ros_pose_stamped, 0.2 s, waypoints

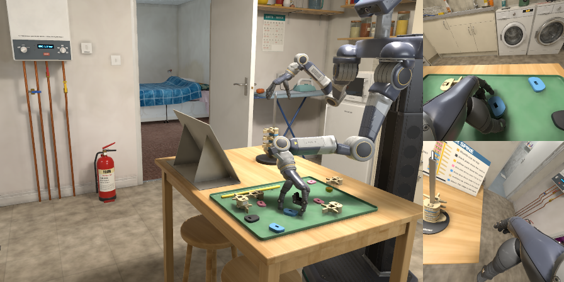R 352 -422 1038, 0 0 -100, 100 0 0, 96, tips 15 -12 123, 21 106 124, 4 106 125, -13 107 122, -28 104 102. L 493 416 760, 32 35 -88, 75 -67 0, 41, tips 15 -9 125, 15 -84 125, 6 -44 74, -10 -40 66, -21 -39 60. Base. Camera 822 1497 1275, -5 -97 -25, -100 5 1
right_pose: {position: {x: 0.3517, y: -0.4218, z: 1.0383}, orientation: {x: -0.707, y: -0.707, z: 0.000, w: 0.001}}
right_gripper: {position: 0.0960}
right_thumb: {thumb_x: 0.0150, thumb_y: -0.0120, thumb_z: 0.1231}
right_index: {index_x: 0.0211, index_y: 0.1056, index_z: 0.1242}
right_middle: {middle_x: 0.0040, middle_y: 0.1063, middle_z: 0.1253}
right_ring: {ring_x: -0.0125, ring_y: 0.1067, ring_z: 0.1216}
right_little: {little_x: -0.0281, little_y: 0.1044, little_z: 0.1022}
left_pose: {position: {x: 0.4928, y: 0.4159, z: 0.7603}, orientation: {x: -0.885, y: -0.396, z: -0.223, w: 0.100}}
left_gripper: {position: 0.0406}
left_thumb: {thumb_x: 0.0149, thumb_y: -0.0086, thumb_z: 0.1246}
left_index: {index_x: 0.0154, index_y: -0.0844, index_z: 0.1255}
left_middle: {middle_x: 0.0064, middle_y: -0.0440, middle_z: 0.0744}
left_ring: {ring_x: -0.0098, ring_y: -0.0402, ring_z: 0.0659}
left_little: {little_x: -0.0209, little_y: -0.0394, little_z: 0.0597}
base: {forward: 0.0000, left: 0.0000, turn_left: 0.000}

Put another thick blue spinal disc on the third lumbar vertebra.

right_pose: {position: {x: 0.3516, y: -0.4219, z: 1.0383}, orientation: {x: -0.707, y: -0.707, z: 0.000, w: 0.001}}
left_pose: {position: {x: 0.4929, y: 0.4166, z: 0.7580}, orientation: {x: -0.885, y: -0.396, z: -0.223, w: 0.100}}
left_gripper: {position: 0.0405}
left_thumb: {thumb_x: 0.0149, thumb_y: -0.0088, thumb_z: 0.1246}
left_index: {index_x: 0.0154, index_y: -0.0846, index_z: 0.1255}
left_middle: {middle_x: 0.0064, middle_y: -0.0440, middle_z: 0.0745}
left_ring: {ring_x: -0.0098, ring_y: -0.0401, ring_z: 0.0659}
left_little: {little_x: -0.0206, little_y: -0.0394, little_z: 0.0598}
